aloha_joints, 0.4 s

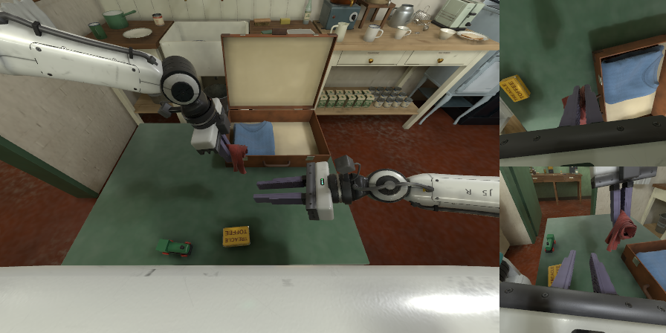R joints 78 66 -112 131 -58 9 126, 338 -29 165, 16 89 -42, 96 -24 -13, 30. L joints 113 28 -121 106 102 -51 158, 462 62 158, 13 -23 -97, 99 -4 14, 10. Torso joints 402. Base. Head 0 55. Camera 142 0 560, 57 0 -82, 0 -100 0
[1.964, 0.493, -2.113, 1.854, 1.777, -0.895, 2.749, 0.08, 1.361, 1.145, -1.953, 2.286, -1.011, 0.156, 2.202, 0.24, 0.402, 0.000, 0.000, 0.000, 0.000, 0.960]

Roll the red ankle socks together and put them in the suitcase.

[1.933, 0.369, -2.090, 1.740, 1.718, -0.865, 2.801, 0.04, 1.616, 1.131, -2.158, 2.339, -1.285, 0.186, 2.464, 0.30, 0.402, 0.000, 0.000, 0.000, 0.000, 0.959]
